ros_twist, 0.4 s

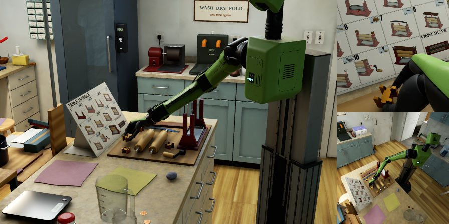R 391 -641 47, 68 17 -71, 23 -97 -1, 14, tips 15 26 124, 15 66 125, 7 45 63, -10 43 56. Base. Camera 1180 1163 889, -47 -82 -34, -87 50 -1

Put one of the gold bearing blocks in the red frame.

twist: {linear: {x: 0.124, y: 0.118, z: 0.116}, angular: {x: -0.01, y: -0.03, z: -0.07}}
gripper: {position: 0.000}
thumb: {thumb_x: 0.000, thumb_y: 0.000, thumb_z: 0.000}
index: {index_x: 0.000, index_y: 0.000, index_z: 0.000}
middle: {middle_x: 0.000, middle_y: 0.000, middle_z: 0.000}
ring: {ring_x: 0.000, ring_y: 0.000, ring_z: 0.000}
cmd_vel: {linear: {x: 0.000, y: 0.000}, angular: {z: 0.000}}
